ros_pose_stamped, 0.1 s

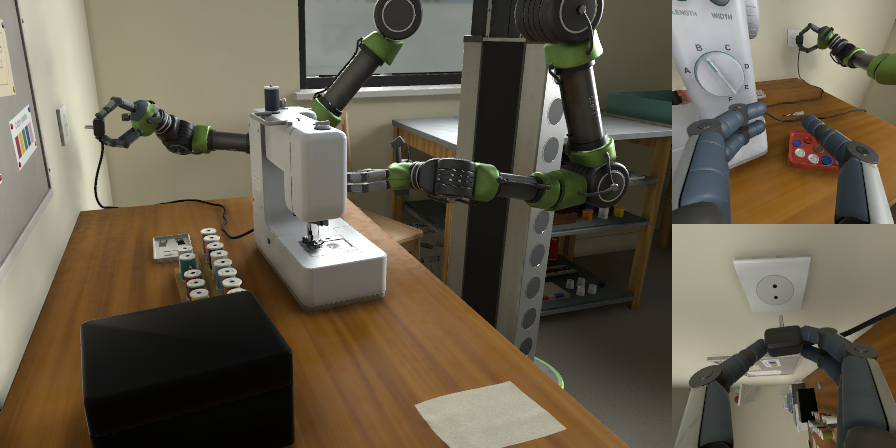R 741 -517 213, 96 29 -4, -2 -6 -100, 33, tips 0 -25 144, 12 25 146, -12 26 146. L 375 -52 122, 73 -68 -9, -69 -72 -9, 39, tips 0 29 145, 12 -28 146, -12 -28 146. Base. Camera 1103 855 433, -57 -75 -34, -79 61 0
right_pose: {position: {x: 0.7412, y: -0.5173, z: 0.2127}, orientation: {x: -0.589, y: 0.415, z: -0.428, w: 0.546}}
right_gripper: {position: 0.0334}
right_thumb: {thumb_x: 0.0000, thumb_y: -0.0251, thumb_z: 0.1436}
right_index: {index_x: 0.0115, index_y: 0.0253, index_z: 0.1460}
right_middle: {middle_x: -0.0115, middle_y: 0.0256, middle_z: 0.1460}
left_pose: {position: {x: 0.3751, y: -0.0522, z: 0.1222}, orientation: {x: 0.673, y: -0.301, z: 0.638, w: 0.222}}
left_gripper: {position: 0.0393}
left_thumb: {thumb_x: 0.0000, thumb_y: 0.0287, thumb_z: 0.1454}
left_index: {index_x: 0.0115, index_y: -0.0275, index_z: 0.1463}
left_middle: {middle_x: -0.0115, middle_y: -0.0278, middle_z: 0.1463}
base: {forward: 0.0000, left: 0.0000, turn_left: 0.000}

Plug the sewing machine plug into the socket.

right_pose: {position: {x: 0.7460, y: -0.5252, z: 0.2198}, orientation: {x: -0.565, y: 0.423, z: -0.425, w: 0.567}}
right_gripper: {position: 0.0186}
right_thumb: {thumb_x: 0.0000, thumb_y: 0.0028, thumb_z: 0.1316}
right_index: {index_x: 0.0115, index_y: 0.0013, index_z: 0.1371}
right_middle: {middle_x: -0.0115, middle_y: 0.0006, middle_z: 0.1361}
left_pose: {position: {x: 0.3749, y: -0.0519, z: 0.1223}, orientation: {x: 0.673, y: -0.301, z: 0.639, w: 0.222}}
left_gripper: {position: 0.0392}
left_thumb: {thumb_x: 0.0000, thumb_y: 0.0282, thumb_z: 0.1454}
left_index: {index_x: 0.0115, index_y: -0.0273, index_z: 0.1463}
left_middle: {middle_x: -0.0115, middle_y: -0.0273, middle_z: 0.1464}
base: {forward: 0.0000, left: 0.0003, turn_left: 0.000}
